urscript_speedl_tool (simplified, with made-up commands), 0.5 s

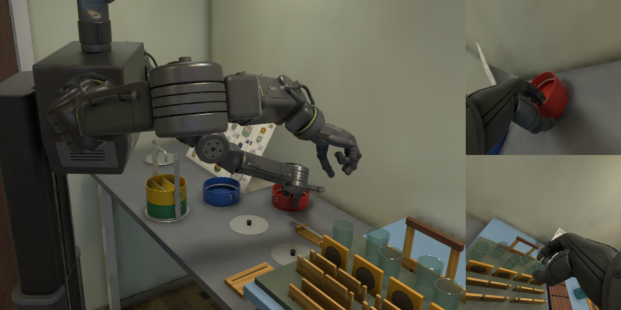R 215 399 905, 20 98 4, 95 -21 22, 19, tips 13 24 105, 20 55 106, 6 55 106, -8 33 56, -18 33 50. L 221 778 1496, 1 97 24, -5 24 -97, 28, tips 13 -19 104, 17 -59 105, 4 -60 105, -11 -60 102, -23 -62 92. Base. Camera 820, 1 38 93, 100 -2 0

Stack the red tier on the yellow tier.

right: speedl(in_tool([0.000, 0.000, 0.000, 0.00, 0.00, 0.00]), a=5)
right: rq_move(197)
right: set_thumb([0.000, 0.000, 0.000])
right: set_index([0.000, 0.000, 0.000])
right: set_middle([0.000, 0.000, 0.000])
right: set_ring([0.000, 0.000, 0.000])
right: set_little([0.000, 0.000, 0.000])
left: speedl(in_tool([0.000, 0.000, 0.000, 0.00, 0.00, 0.00]), a=5)
left: rq_move(197)
left: set_thumb([0.001, -0.010, -0.001])
left: set_index([0.000, 0.008, 0.000])
left: set_middle([0.002, 0.009, 0.000])
left: set_ring([0.000, 0.012, 0.000])
left: set_little([0.000, 0.010, 0.000])
set_base([0.000, 0.000, 0.000])
